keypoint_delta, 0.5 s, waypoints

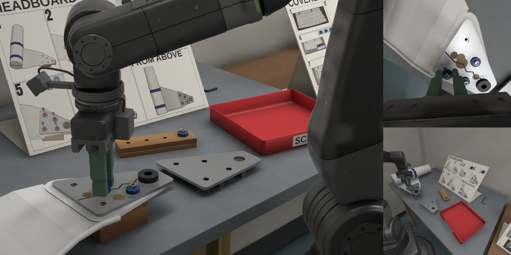R -124 442 807, 0 100 0, 15 0 99, 19. Base. Camera 530, 0 40 92, 100 -1 0

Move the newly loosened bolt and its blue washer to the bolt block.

R526490603491499528514499470
